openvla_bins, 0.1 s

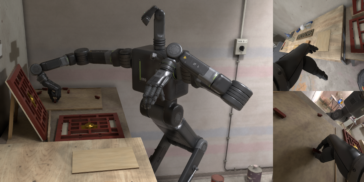R -505 56 1861, -2 95 30, 100 0 7, 0, tips 15 35 124, 16 57 125, 7 44 72, -10 41 64, -21 40 58. L 72 44 1253, -2 95 30, 70 -20 69, 96, tips 15 12 123, 21 -106 124, 4 -106 125, -13 -107 122, -28 -104 102. Base. Camera 1497, 2 -95 -30

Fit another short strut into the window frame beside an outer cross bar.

128 122 126 128 128 128 0 128 128 128 128 128 128 128 128 127 128 128 127 128 129 127 128 128 128 128 128 128 255 128 128 128 128 128 128 128 128 128 128 128 128 128 128 128 128 128 128
